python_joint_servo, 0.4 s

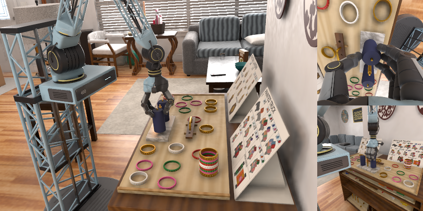R joints 19 28 34 137 -41 23 -147, 486 80 153, 1 0 -100, -96 -28 -1, 52, tips 0 -35 175, 30 26 177, 0 41 178, -30 27 177. Torso joints 575. Base. Camera 1045 -1046 723, -41 82 -40, 91 41 -7
arm.servo_j([0.340, 0.493, 0.590, 2.398, -0.717, 0.408, -2.563])
arm.gripper.move(0.052)
arm.move_thumb(0.000, -0.035, 0.175)
arm.move_index(0.030, 0.026, 0.177)
arm.move_middle(0.000, 0.041, 0.178)
arm.move_ring(-0.030, 0.027, 0.177)
torso.move(0.575)
base.move(0.000, 0.000, 0.000)

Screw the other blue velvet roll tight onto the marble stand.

arm.servo_j([0.323, 0.498, 0.567, 2.411, -0.739, 0.387, -2.541])
arm.gripper.move(0.037)
arm.move_thumb(0.000, -0.018, 0.171)
arm.move_index(0.030, 0.023, 0.176)
arm.move_middle(0.000, 0.020, 0.174)
arm.move_ring(-0.030, 0.022, 0.176)
